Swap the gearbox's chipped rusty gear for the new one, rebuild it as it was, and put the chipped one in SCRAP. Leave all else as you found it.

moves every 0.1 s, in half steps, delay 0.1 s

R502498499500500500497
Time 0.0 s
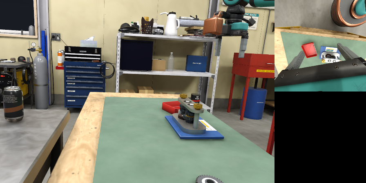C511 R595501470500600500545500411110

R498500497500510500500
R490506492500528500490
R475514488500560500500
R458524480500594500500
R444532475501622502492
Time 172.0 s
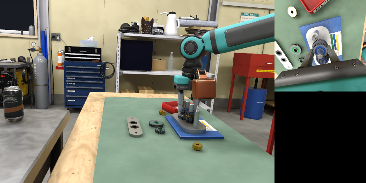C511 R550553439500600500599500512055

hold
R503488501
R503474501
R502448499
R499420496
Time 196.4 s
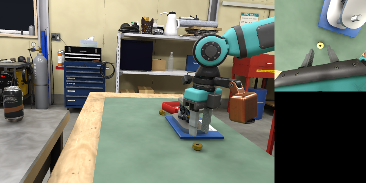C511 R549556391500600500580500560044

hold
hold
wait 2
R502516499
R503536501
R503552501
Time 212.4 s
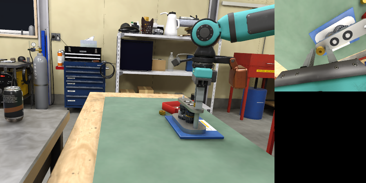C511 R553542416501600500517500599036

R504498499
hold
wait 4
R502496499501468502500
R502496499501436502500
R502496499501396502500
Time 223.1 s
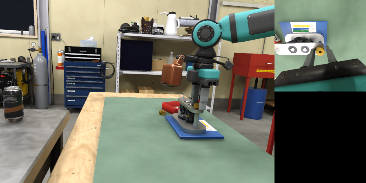C511 R553543416500600500543500410035

R502496499500344500500
R502498499500344500500
R502498499500342500500
R503498501500344500500
R503498501500354500500
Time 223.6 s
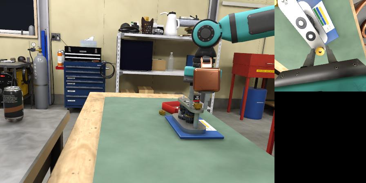C511 R553543416500600500599500489035

R503496501500372500500
R502496499502406499500
R502496499502442499465
R502498499502470499500
R503498498500488500500
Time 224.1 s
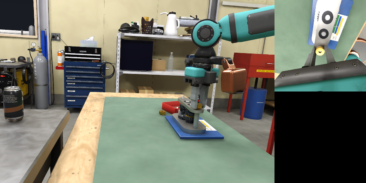C511 R553543416500600500584500555026

hold
hold
hold
hold
R503498501500530500500
R503498501500564500500
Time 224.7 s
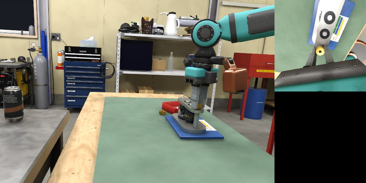C511 R553543416500600500582500558025

R503498501500604500500
R503498501500630500500
R503498501500646500500
R503498501498654501500
R503498501498658501500
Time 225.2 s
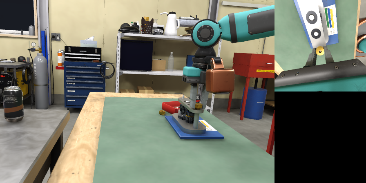C511 R553543416500600500599500512025

R503498501498660501500
R503498501498660501500
R503498501500660500500
R503498501500660500500
R503498501500660500500
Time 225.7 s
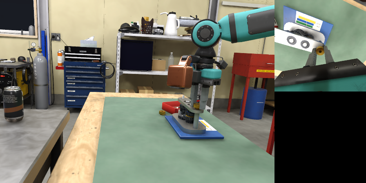C511 R553543416500600500555500416025

R503498501500658500500
R503498501500658500500
R503498501500658500500
R504498499500660500500
R504498499500660500500
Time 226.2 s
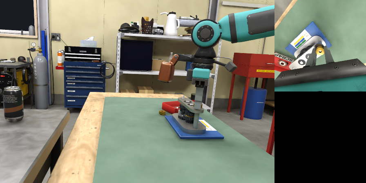C511 R553543416500600500458500409025

R504498499500660500500
R503498501500660500500
R503498501498660501500
R503498501498660501500
R503498501498658501500
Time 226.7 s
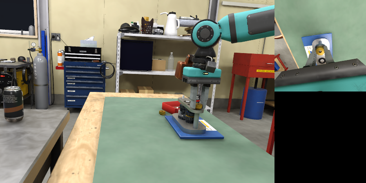C511 R553543416500600500401501489025

R503498501500658500500
R503498501500658500500
R503498501500660500500
R503498501500658500500
R503498501500648500500
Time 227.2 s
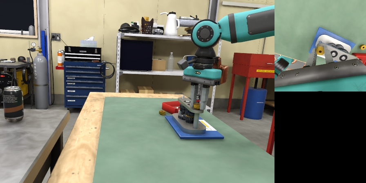C511 R553543416500600500438500579025

R503498501500630500500
R503498501500596500500
R503498501500560500511
R503498501500532500500
hold
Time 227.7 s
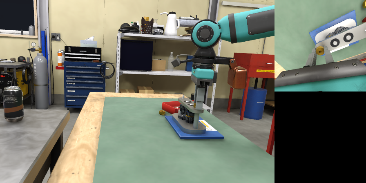C511 R553543416501600500511500599031

hold
hold
hold
R503496498500476500500
R503496498500448500500
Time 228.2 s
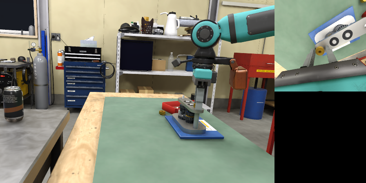C511 R553543416501600500517500598036

R503496498501408502500
R502498499501378502500
R503498501501356502500
R503498501500346500500
R503498501500342500500
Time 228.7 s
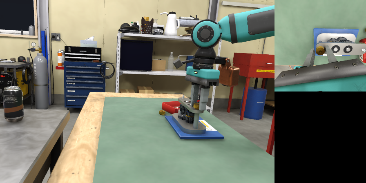C511 R553543416500600500454500589036

R502496499500340500500
R502496499501340502500
R502496499501340502500
R503498498501340502500
R503498498501340502500
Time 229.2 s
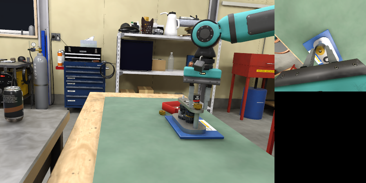C511 R553543416500600500400500507036

R503498501501340502500
R503496501501340502500
R503496501501340502500
R502496499501340502500
R502498499500342500500
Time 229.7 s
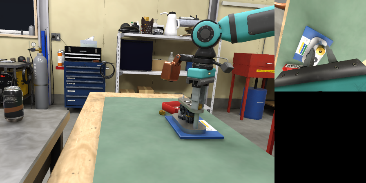C511 R553543416500600500435500424036

R502498499500342500500
R503498501500348500500
R503496501500366500500
R504496499500394500500
R503496498500430500500
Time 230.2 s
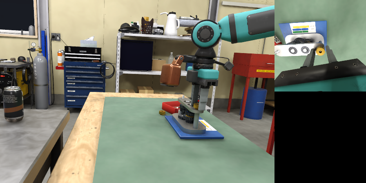C511 R553543416500600500529500404036

R502498499500460500464
R502498499
hold
hold
hold
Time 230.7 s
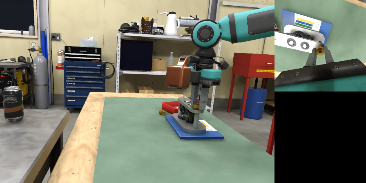C511 R553543416500600500558500418025

hold
R502498499500526500500
R502498499500554500500
R502498499500594500500
R502498499500622500500
R502498499500642500500
R503498501500652500500
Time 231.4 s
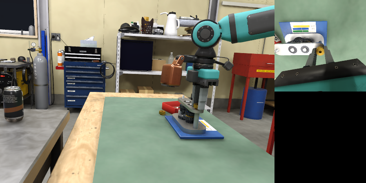C511 R553543416500600500524500403025

R503498501498656501500
R503498501498658501500
R503498501500658500500
R503498501500658500500
R503498501500656500500
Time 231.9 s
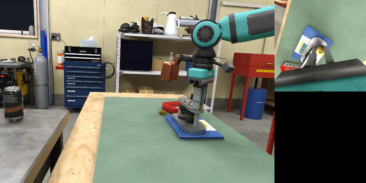C511 R553543416500600500440500420025

R503498501500656500500
R503498501500658500500
R503498501500658500500
R503498501500656500500
R503498501500642500500
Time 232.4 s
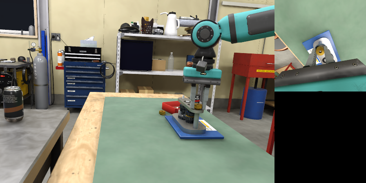C511 R553543416501600500402501519025

R504498502500620500500
R504496502500584500500
hold
hold
hold
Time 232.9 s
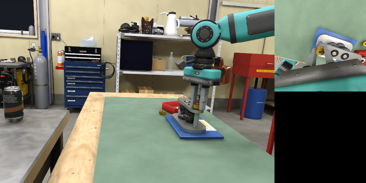C511 R553543416501600500438501578025

hold
hold
R504496499501522502500
R504496499501544502500
R504496499501562502500
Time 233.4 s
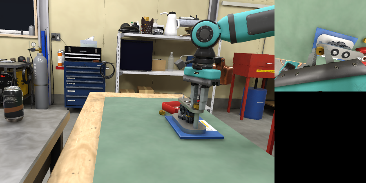C511 R553543416501600500444501583025

R506496501500568500500
R506496501500552500500
hold
R504496499500516500500
hold
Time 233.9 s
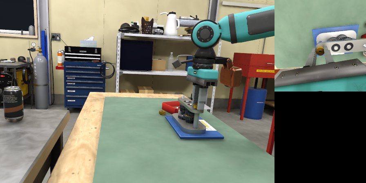C511 R553543416500600500475500597025

hold
hold
R504496499500510500500
R504496499500518500500
R504496499500526500500
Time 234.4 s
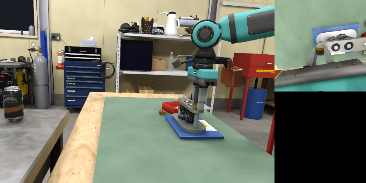C511 R553543416500600500478500597025

R504496499500528500500
R504496499500524500500
hold
hold
hold
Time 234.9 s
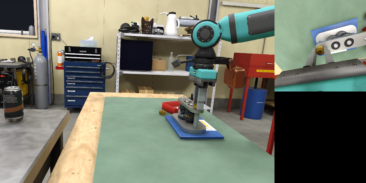C511 R553543416500600500491500600025

hold
hold
R503496501500504500515
hold
hold
hold
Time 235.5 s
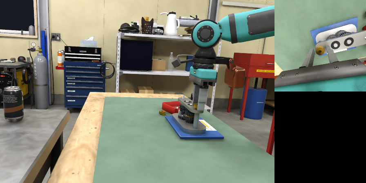C511 R553543416500600500492500600040

R502490499
R503474498
R501454504500490500500
R497436514500474500500
R490438531500444500500
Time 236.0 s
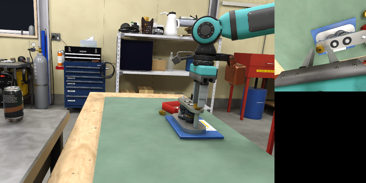C511 R553540416500600500491500600040

R480452552500412500500
R473472567500386500500
R468488577500370500500
R467494580500364500500
R469496582503360501500
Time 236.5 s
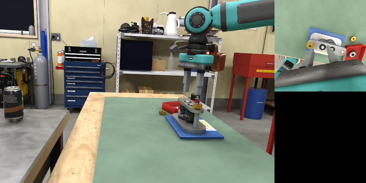C511 R548533426501600499436501577040

R470496583503360501500
R469496582501358502500
R469498582501360502500
R469498582501360502500
R469498582501360502500
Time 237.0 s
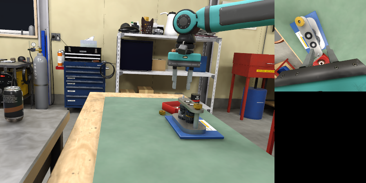C511 R542533442501600500400501496040

R469500582501358502500
R469506582501358502500
R469514582501360502500
R469530582501362502500
R469554579500364500500
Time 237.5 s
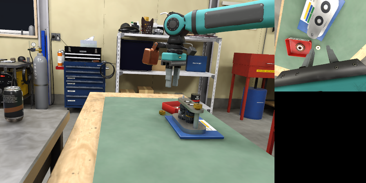C511 R536534457500600500442500419040

R472582570500380500500
R480608552500408500500
R488610532501440502500
R497594517
R500566507
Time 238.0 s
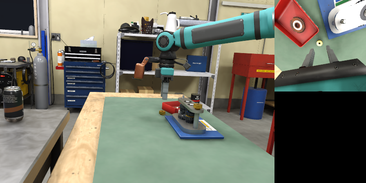C511 R531551468500600500504500400040

hold
R503516501
hold
hold
hold
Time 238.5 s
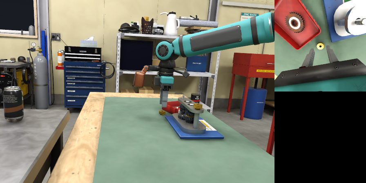C511 R531557469500600500507500400040

hold
R502516499
R502534499
R502550499
R502552499
R504538499
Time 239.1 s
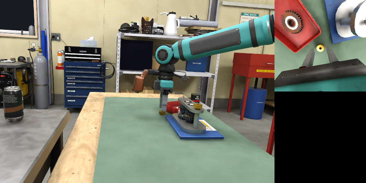C511 R531563469500600500507500400040

hold
R503508501
hold
hold
R502498499500500500460
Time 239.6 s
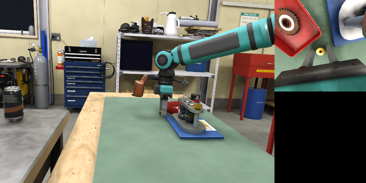C511 R531567469500600500507500400040

hold
hold
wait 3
R502480499
R502462499
R503428498500496500500
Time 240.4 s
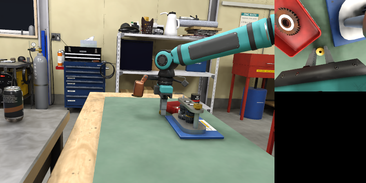C511 R531567469500600500507500400025

R507402496500486500500
R514386488500458500500
R523386480500426500500
R530404473500396500500
R535424469500378500500
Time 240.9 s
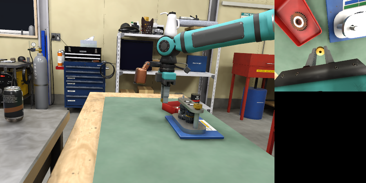C511 R532551468500600500523500403025

R537444465500368500500
R539460464502364499500
R540470463502362499500
R540478463502362499500
R540484463500360500500
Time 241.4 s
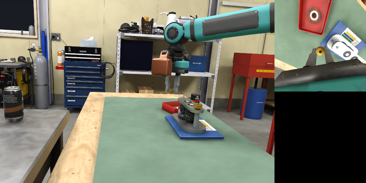C511 R539540462500600500587500451025

R539488464499360498500
R539492464499360498500
R539494464502364499500
R532496469500384500500
R526498475500408500500
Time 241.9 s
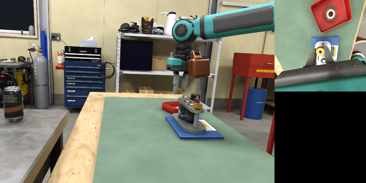C511 R545538456500600500595500530025

R516496484500442500500
hold
hold
hold
R504496499
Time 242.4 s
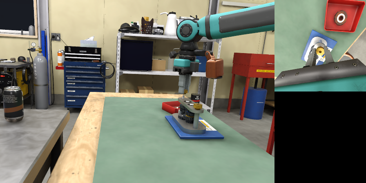C511 R548539452500600500570500572025

hold
R504498499
R503504501
R502512499
R502518499
R502520499
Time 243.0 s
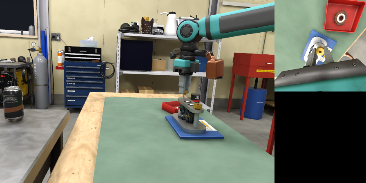C511 R549539452500600500569500572025

hold
R503508501
hold
hold
R504500499500526500500
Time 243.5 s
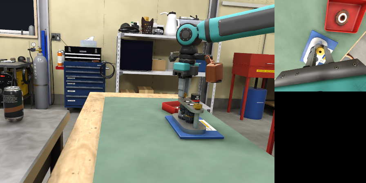C511 R548542452500600500569500572025

R504500499500556500500
R504500499500596500500
R504500499500624500500
R504500499500644500500
R504500499498654501500
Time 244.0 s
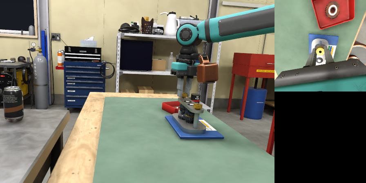C511 R548542452500600500591500542025

R504500499498658501500
R504500499498658501500
R503500498498658501500
R503500498498658501500
R503500498498660501500
